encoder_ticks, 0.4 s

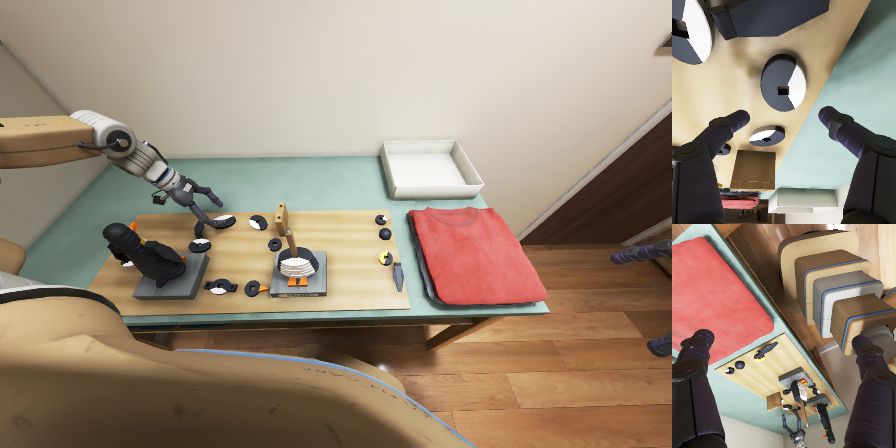R joints 134 54 -116 108 -84 40 -26, 333 -318 1065, -10 26 -96, -97 17 15, 126, tips 0 -74 146, 0 74 147. L joints 97 74 -122 75 -49 26 -47, 387 518 839, 23 -32 -92, 81 58 0, 65, tips 0 41 146, 0 -40 147. Torso joints 496. Base. Head 20 52. Camera 92 27 1358, 58 21 -79, 34 -94 0
3577,2658,732,3273,1096,2508,1753,126,0,-74,146,0,74,147,3149,2887,665,2903,1488,2341,1513,65,0,41,146,0,-40,147,496,0,0,2048,2277,2639

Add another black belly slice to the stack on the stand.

3577,2658,732,3272,1096,2508,1752,126,0,-74,146,0,74,147,3092,2872,665,2882,1545,2347,1519,65,0,42,146,0,-41,146,496,0,0,2048,2275,2639
